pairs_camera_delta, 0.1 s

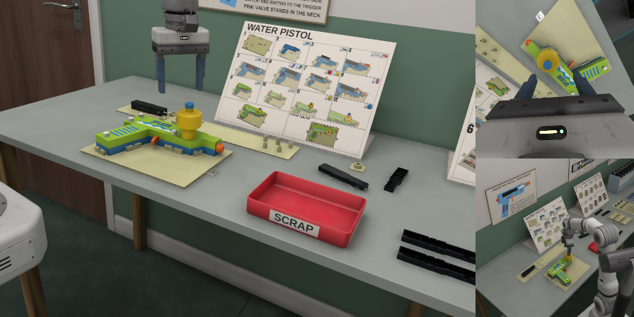R -125 -159 854, -7 89 46, -90 14 -41, 74. Base. Camera 397, 8 -89 -44

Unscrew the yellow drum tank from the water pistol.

position x=+12 y=+12 z=+2 rotation rx=-1.5 ry=+18.3 rz=+9.1 | base forward=+0 left=+0 turn_left=+0.0
